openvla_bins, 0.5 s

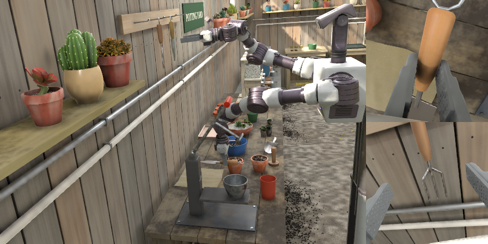R 7 -417 1749, -98 10 16, 12 -33 94, 104. L 231 224 1863, 18 89 42, -24 45 -86, 25. Camera 1807, -8 -94 -32

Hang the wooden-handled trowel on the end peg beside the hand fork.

128 128 128 128 128 128 254 96 77 117 130 72 132 0
